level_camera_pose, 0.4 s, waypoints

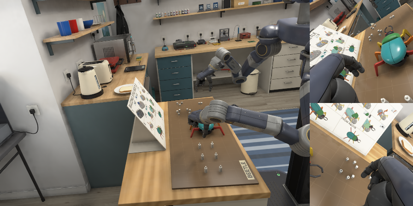R 241 508 1212, -4 100 -4, -100 -4 6, 43, tips 14 7 125, 15 87 126, 6 43 74, -10 40 66, -21 39 60. L 143 539 825, -8 97 25, 30 26 -92, 65, tips 15 -6 125, 24 -87 125, 6 -87 125, -10 -40 66, -21 -39 60. Base. Camera 1480, -5 42 91, 99 12 0
R560627553496600496400496506043t500500500i500500500m500500500r500500500l500500500 L536635456492597525530526408065t500500500i500500500m500500500r500500500l500500500 B500500500

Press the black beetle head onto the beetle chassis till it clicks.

done
